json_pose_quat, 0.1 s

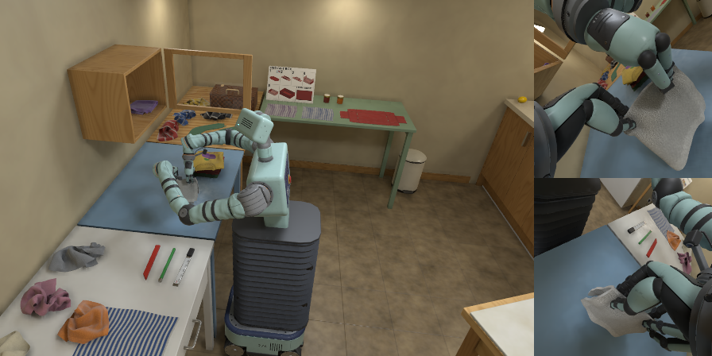R 442 -154 148, 1 -21 -98, -4 98 -21, 4, tips 11 25 105, 18 40 105, 3 42 106. L 524 -149 147, 1 -25 -97, -3 97 -25, 3, tips 13 -27 105, 18 -42 106, 2 -42 107. Base. Camera -56 1448 1227, 6 -84 -54, -99 -10 5
{"right": {"position": [0.442, -0.154, 0.148], "rotation": [0.002, -0.019, 0.994, -0.106], "gripper": 0.004, "thumb": [0.011, 0.025, 0.105], "index": [0.018, 0.040, 0.105], "middle": [0.003, 0.042, 0.106]}, "left": {"position": [0.524, -0.149, 0.147], "rotation": [0.005, -0.018, 0.992, -0.125], "gripper": 0.003, "thumb": [0.013, -0.027, 0.105], "index": [0.018, -0.042, 0.106], "middle": [0.002, -0.042, 0.107]}, "base": [0.000, 0.000, 0.000]}

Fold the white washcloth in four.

{"right": {"position": [0.441, -0.149, 0.140], "rotation": [0.006, -0.019, 0.992, -0.127], "gripper": 0.000, "thumb": [0.018, 0.066, 0.083], "index": [0.013, 0.014, 0.088], "middle": [0.005, 0.028, 0.097]}, "left": {"position": [0.524, -0.144, 0.140], "rotation": [0.006, -0.018, 0.988, -0.150], "gripper": 0.000, "thumb": [0.018, -0.066, 0.083], "index": [0.014, -0.014, 0.089], "middle": [0.005, -0.026, 0.097]}}
